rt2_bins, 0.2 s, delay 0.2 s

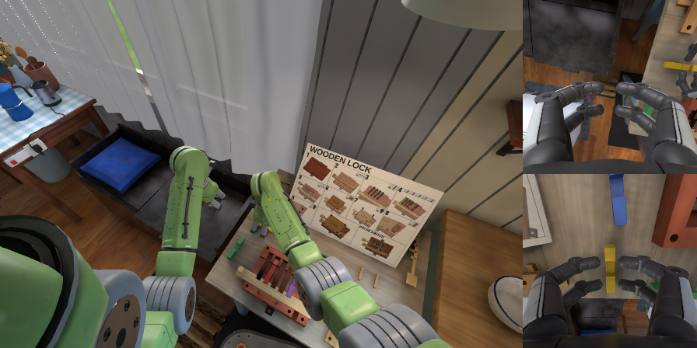R 503 104 844, -1 0 -100, -98 21 0, 22, tips 18 -19 131, 18 19 130, -18 19 130, -18 -19 131. L 487 299 960, 16 4 -99, -11 -99 -6, 15, tips 18 15 131, 18 -16 130, -18 -16 131, -18 16 131. Base. Camera 107 20 1657, 61 15 -78, 24 -97 0

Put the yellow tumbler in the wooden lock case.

0 128 128 128 128 127 128 234 128 129 128 128 126 128 128 127 128 128 130 128 128 128 128 128 128 128 225 128 128 128 128 128 128 128 128 128 128 128 128 128 128 128
